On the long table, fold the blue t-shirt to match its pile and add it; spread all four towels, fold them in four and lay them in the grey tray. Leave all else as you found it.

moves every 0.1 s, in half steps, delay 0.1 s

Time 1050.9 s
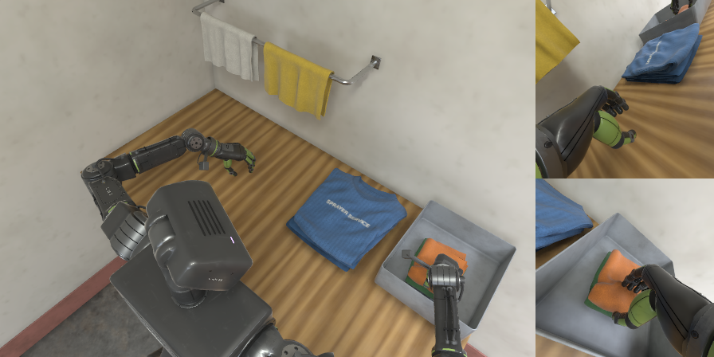C550 R626759372502600503566497575053t515513624i521581626m504581625r488582622l472583609e585701280 L477742465523597504405523482041t514481624i521425625m504425625r487424622l472422609e380700420

R501470497
R503442493499498498500
R506432491501498497500
R507438486503498498500
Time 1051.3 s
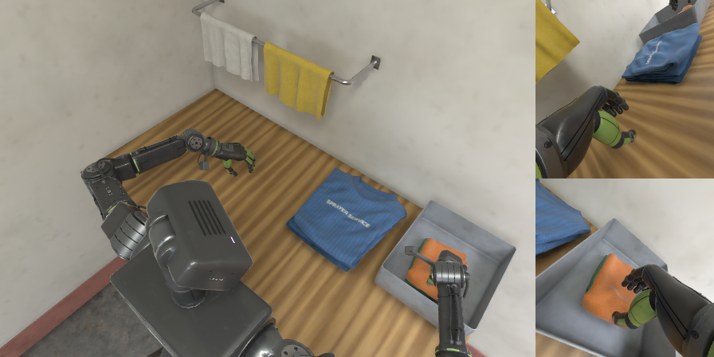C550 R627748371503600503565496575053t515513624i521581626m504581625r488582622l472583609e586698278 L477742465523597504405523482041t514481624i521425625m504425625r487424622l472422609e380700420

R511440476505496497500
R515444464507496493500
R513452454509494492500
R511460447510492493500
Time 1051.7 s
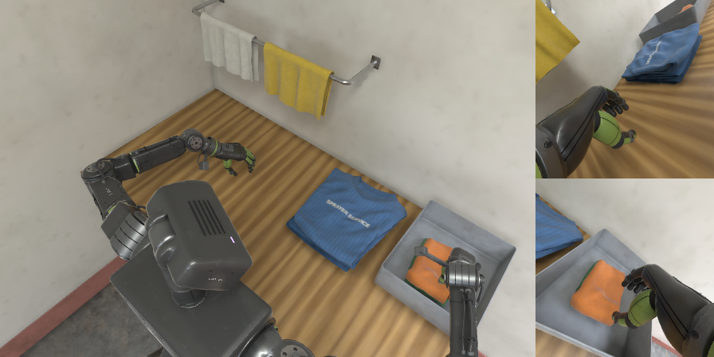C550 R630738364507599508563489577053t515513624i521581626m504581625r488582622l472583609e585693270 L477742465523597504405523482041t514481624i521425625m504425625r487424622l472422609e380700420

R505470442508492495500
R501478442507492496500
R499486462505494497500
hold
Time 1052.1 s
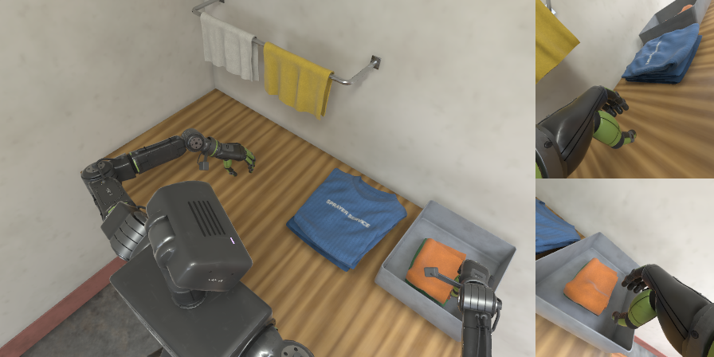C550 R631733354510598514558483580053t515513624i521581626m504581625r488582622l472583609e582689258 L477742465523597505405523482041t514481624i521425625m504425625r487424622l472422609e380700420

R497498499
hold
hold
Le505518497
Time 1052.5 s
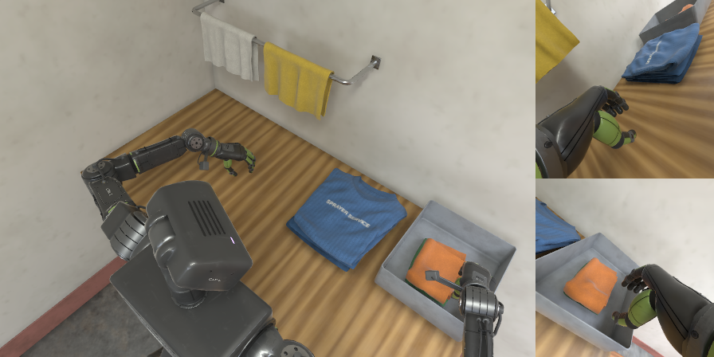C550 R630733354510598514558483580053t515513624i521581626m504581625r488582622l472583609e582689258 L477742465523597505404523482041t514481624i521425625m504425625r487424622l472422609e380700420

Le512540492
L501498497e516554487
Le522562486
Le526564485
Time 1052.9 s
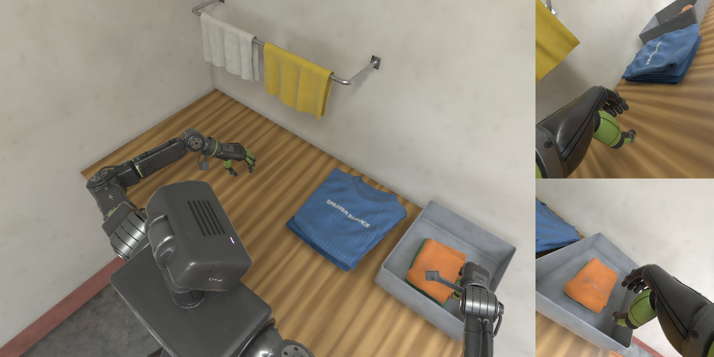C550 R630733354510598514558483580053t515513624i521581626m504581625r488582622l472583609e582689258 L477742465523597504405524482041t514481624i521425625m504425625r487424622l472422609e383710417

Le532564484
R499496498 Le538564482
Le546564482
Le553562482
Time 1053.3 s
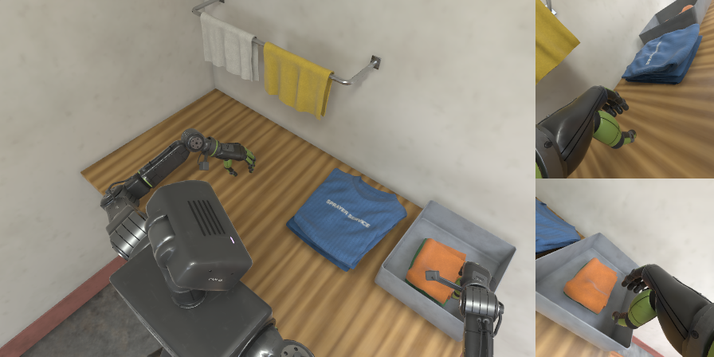C550 R630733354510598514558483580053t515513624i521581626m504581625r488582622l472583609e582689258 L477742465523597504405524481041t514481624i521425625m504425625r487424622l472422609e391724413

Le559558481
Le565554482
Le561544484
L499498498500502500500
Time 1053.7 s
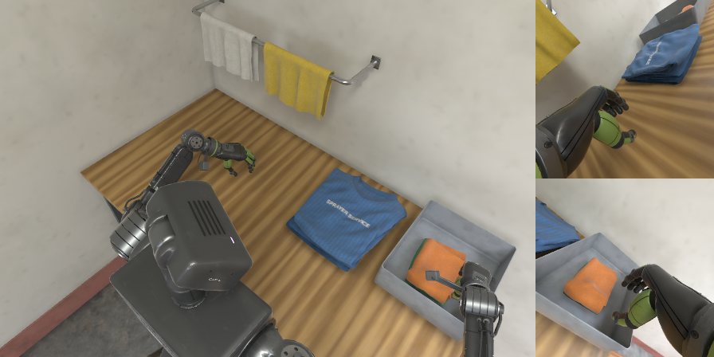C550 R631733354510598514558483580053t515513624i521581626m504581625r488582622l472583609e582689258 L477742465523597504405524481041t515481624i521425625m504425625r487424622l472422609e403736409

hold
hold
hold
R494492506505502504500 L504492499495496496500e512504500
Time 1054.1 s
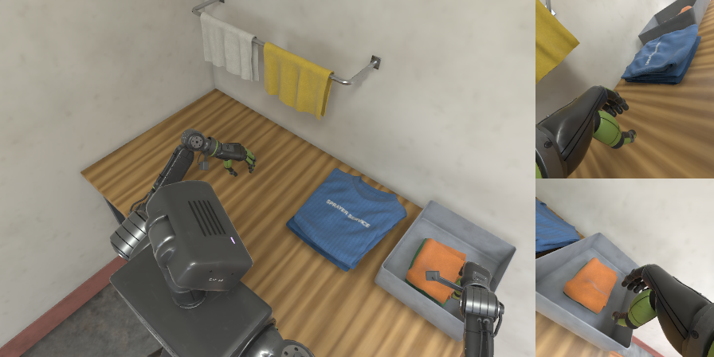C550 R630733354510598514558483580053t515513624i521581626m504581625r488582622l472583609e582689257 L477742465523597504405523482041t514481624i521425625m504425625r487424622l472422609e404736409

R492488513510502508500i500499500m500499500r500499500l500499500 L509486499492494491500e517506501
R489486517512502511500 L513484498488494489500
R488486515512504511500t500502500m501500500 L513484498488494489500m500501500
R487484516514504510500t500501500m500499500r500499500 L511484498488492489500
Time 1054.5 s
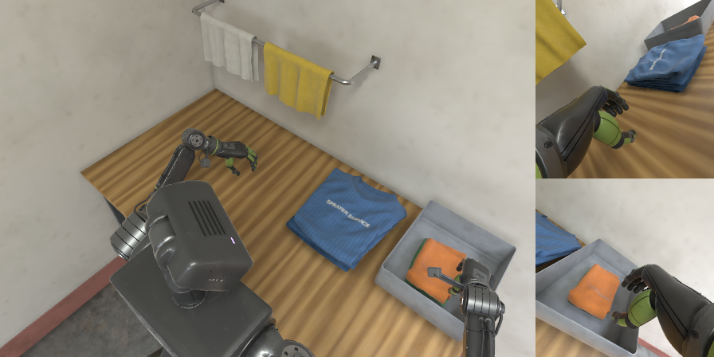C550 R628730358503597523562480576052t515513624i521580626m504581625r488581622l472582609e582689258 L481739465531595497408529474041t514481624i521425625m504425625r487424622l472422609e408737409

R486484519515502512500i500499500m500499500r500499500l500499500 L512484497487492487500t501499500m500499500r500501500l500501500
R486482519515502512500t500505500i500497500r500499500 L515482497484492487500t501500500i500501500m500500501
R487482520516504513500t500501500i500499500r500498500l500499500 L516482499484492487500t500499500
R485482522517504515500t500505500i500497500m500499500l500499500 L516480499483490485500m500501500
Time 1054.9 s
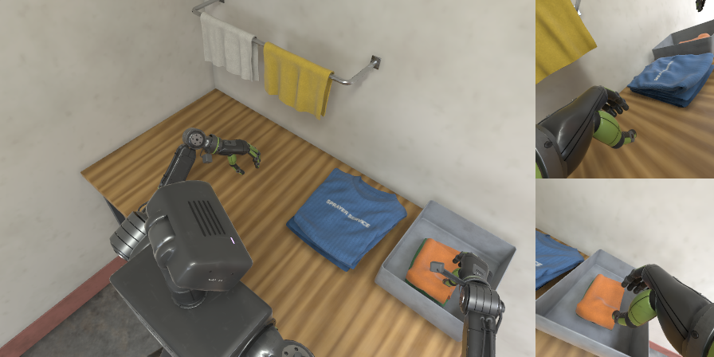C550 R626727362495594533565478573048t515516624i521578626m504580625r488580622l472582609e582690259 L484736464539591489412534466040t515481624i521426625m504425626r487425622l472423609e411738409

R485482522517504515500t500499500i500499500m499500500r500498500l500498500 L518478498482490483500t500499500
R483480525517504515500t500504500i500497500m500499500 L519478497482490483500m500501500
R481480526520504516500t500499500i500499500m500500501r500498500l500498500 L518478498482490483500t500499500i500501500r500501500l500501500
R481478526521506517500t500504500i500497500m500499500r500499500 L519478497481488482500m500501500
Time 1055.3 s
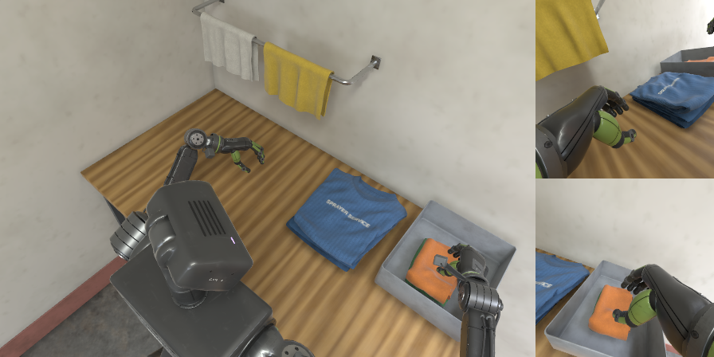C550 R622724369486588546570476567045t515518624i521576626m504579625r488578622l472580609e583691260 L489731464552583481420539454039t515480624i521426625m504426626r487426622l472423609e415740408

R481478526522506519500t500499500i500499500r500498500l500498500e503502508 L522476497478488481500
R479478530522504519500t500504499i500497499m500498499l500499500e503502508 L524476496477488479500
R479476530524504518500t500501500i500499500m500496500r500498500l500498500 L524474496477486479500t500499500r500501500l500501500
R478476531525506520500t500504500i500498500m500499500 L524474496477486479500i500501500m500501500
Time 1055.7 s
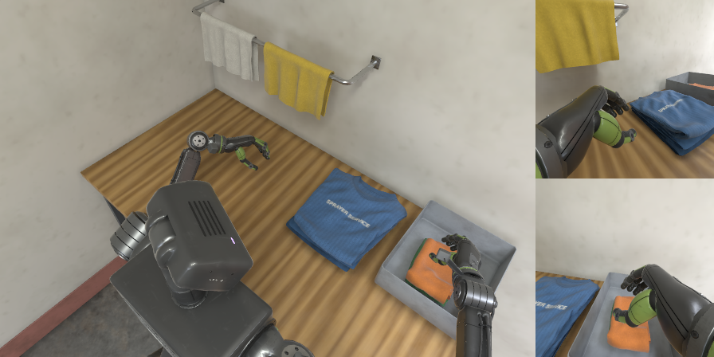C550 R618718377476574562577475559040t515520624i521574625m504576625r488576622l472577609e583692261 L496725463567569473433541438037t515479624i521427625m504426625r487427622l472425609e420743406

R476476533523506521500t500500501i500499500m500496500r500498500l500498500 L524472496477486479500
R477476534523506521500t500504500i500497500m500499500 L526474495476486478500t500495500i500503500m500502500
R477476534526506521500t499500500i500499500m500496500r500498500l500498500 L526474495476488478500t500499500i500501500m500501500r500501500l500501500e540514476
R477478534526506521500t500504499i500498500m500499500 L526474495476488478500
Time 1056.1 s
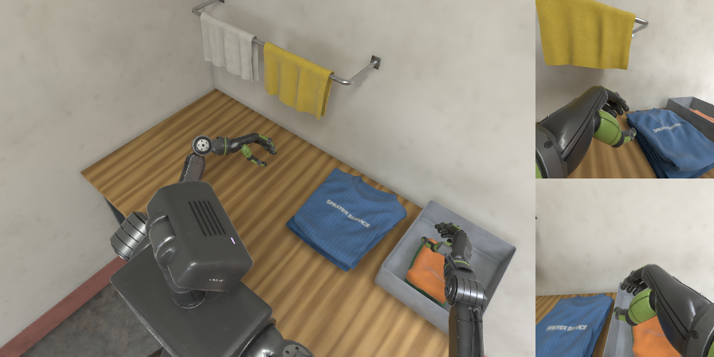C550 R613713384470560574583478552035t515523624i521572625m504574625r488574622l472576609e583695264 L502720462579554469445539426033t515476624i521429625m504428625r487427622l472425609e427746402

R478478531525506520500t500499500i500499500r500498500l500498500 L526474495476486478500
R478476531525504520500t500499500m500498500 L524476494477486479500
R476478533523504521500m501500500r500498500l500498500 L524476494477486479500t500499500i500501500r500501500l500501500e522510479
R477478534522506519500t500504500i500498500m500499500 L524476494477488479500t500499500m500501500e508508483
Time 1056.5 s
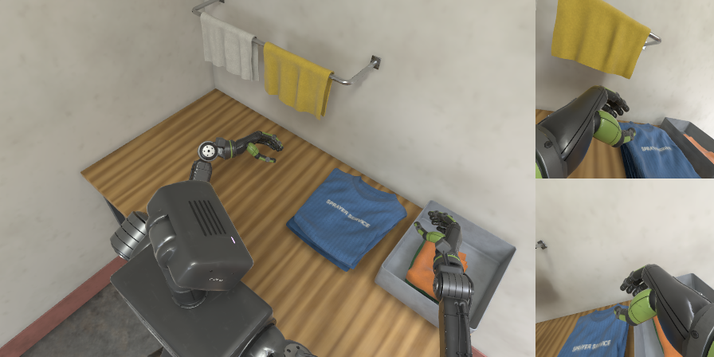C550 R609708392465540585588482545034t515522624i521571625m504572625r488572622l472574609e583700268 L508714461589535470459533415034t515478624i521429625m504428625r487428622l472426609e434748397

R478478531524506518500t500502500i500499500m500497500r500498500l500498500 L524478494477488479500e501508487
R479480530521506517500t501505499i500497499m500498499 L523478495478488481500e500506488
R480480528520506516500t500501500i500499500m500497500r500498500l500498500 L521478496481488482500t500499500e501506490
R481480526520506516500t500503500i500498500m500501500 L521480496482490483500m500501500e502504489
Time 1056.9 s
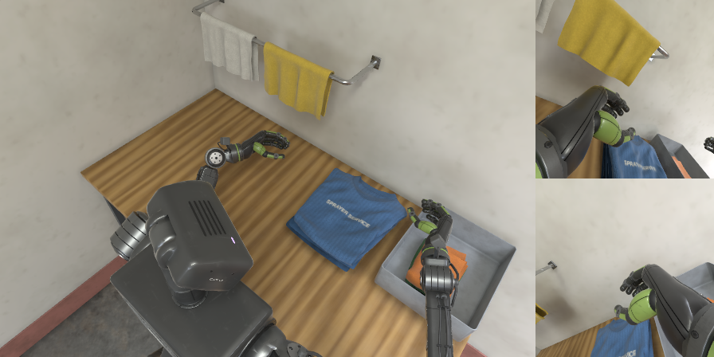C550 R604703400465519592592488537028t515526624i521568625m504570625r488569622l472572609e580713275 L515708460596515475472522407032t515477624i521430625m504429625r487429622l472427609e434750394

R483484525518504517500t500499501i500500501m500498501 L520482494483490485500r500501500l500501500e503504491
R484482523519504514500t500504500i500498500m500499500 L517482493483490485500e502504492
R484486523516504513500t500499500i500499500m500497500r500499500l500499500 L516484495483490485500e503504493
R484486520515504512500 L516482495484492487500e506502494
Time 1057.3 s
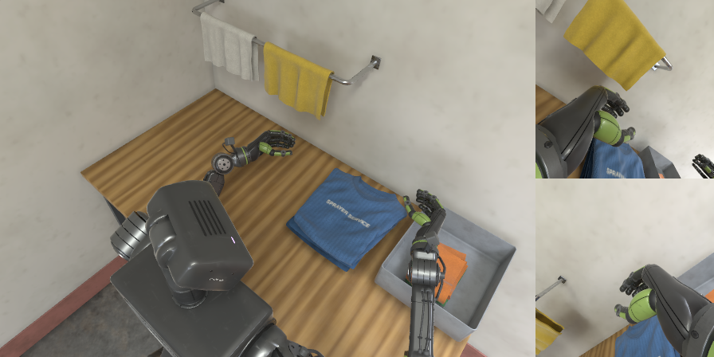C550 R601700405466505594594493534025t515528624i521567625m504569625r488569622l472571609e575724283 L519704459598502480480514403031t515476624i521430625m504430625r488430622l472427609e434751392

R486486519515504512500t500499500r500499500l500499500 L516484495485492488500t500499500e508500495
R486486519515504512500 L514486496488492489500i500501500e513502491
R486486519514504510500r500499500l501499500 L514486496488492489500e521502489
R486488519512504511500t500504499i500497499m500499500 L514486496488494489500e526502485
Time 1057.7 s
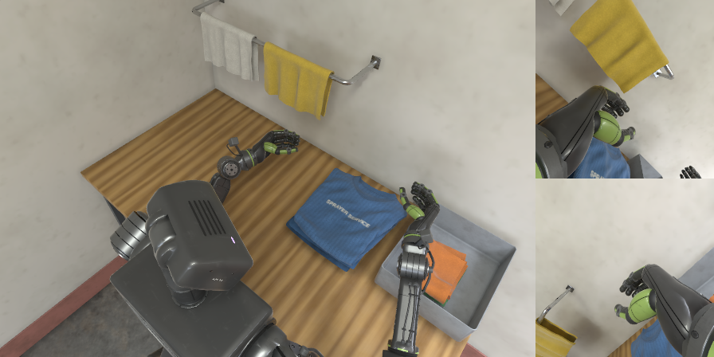C550 R599697410470491595595498530025t515527624i521567625m504567625r488568622l472570609e568732291 L523701459599491487487504401030t515476624i521430625m504430625r488430622l472427609e437751390

R488488515511502510500t500501500i500499500m500501500 L512486497488494489500e526502485
R491492508m500499500 L508490497
R497496502 L501494497
Rt500499500
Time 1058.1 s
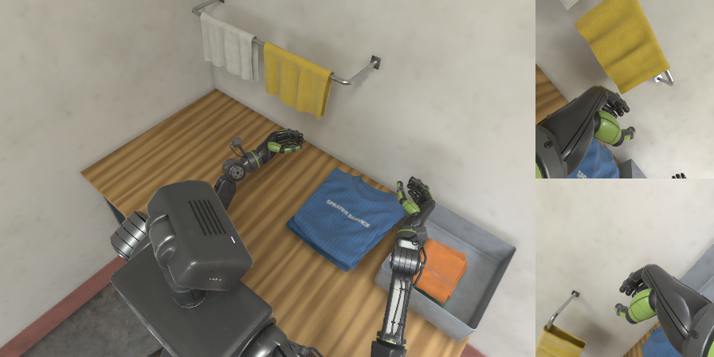C550 R598696412471487595596500530023t515528624i521566625m504566625r488567622l473569609e565735295 L524699459599486490490500401030t515476624i521431625m504430625r488430622l472427609e440751388

hold
R497498499501500502500
hold
hold
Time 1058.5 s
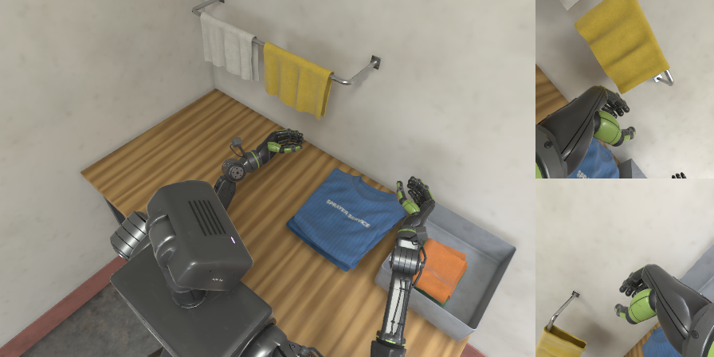C550 R597696412471486595596500530024t515527624i521566625m504566625r488567622l473569609e564735296 L524699459599487490490500401030t515476624i521431625m504430625r488430622l472427609e440751388

L497500499
hold
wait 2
B500502500
B500510500
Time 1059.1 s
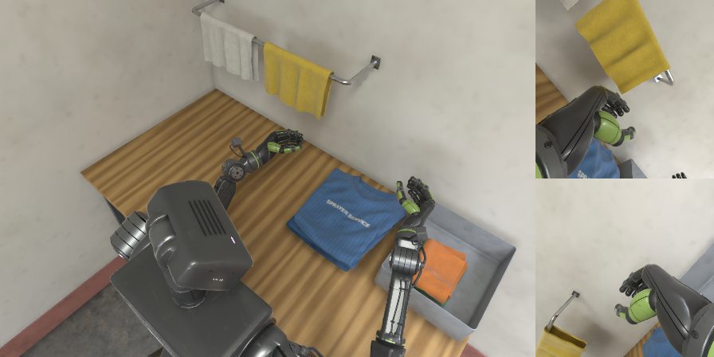C550 R597696412471486595596501530024t515527624i521566625m504566625r488567622l473569609e564735296 L524699459599487490490500401030t515476624i521431625m504430625r488430622l472427609e440751388

B499521500
L492498505 B498532500
B498541500
B498550500
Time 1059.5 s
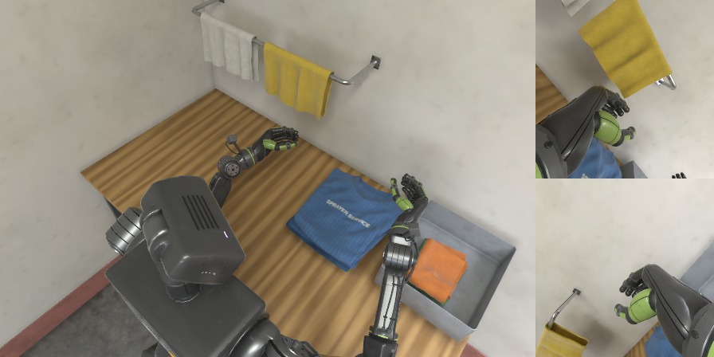C550 R590696418471486595595501530024t515527624i521566625m504566625r488567622l473569609e554736304 L516699465599487490490500401030t515476624i521431625m504430625r488430622l472427609e430751396

B498556499
R499498498 B498560499
B497562500
B497563500
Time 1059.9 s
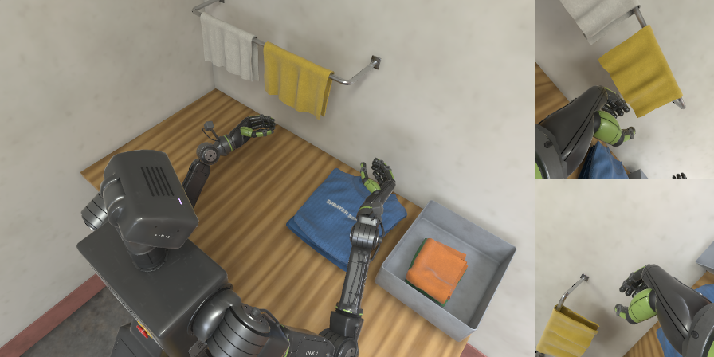C550 R570696434471486595596500529024t515527624i521566625m504566625r488567622l473569609e534735319 L497699481599487490490500401030t515476624i521431625m504430625r488430622l472427609e410751412

B497561500
B498558500
B498552500
B498545499
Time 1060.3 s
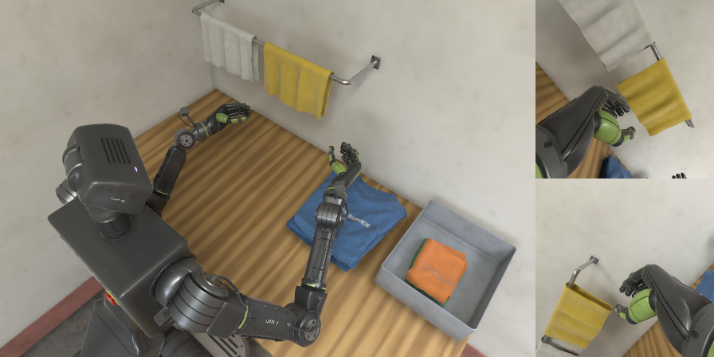C550 R547696452471486595596500529024t515527624i521566625m504566625r488567622l473569609e514735335 L474699499599486490489500401030t515476624i521431625m504430625r488430622l472427609e390751428

B498536499
B499525500
B500514500
hold
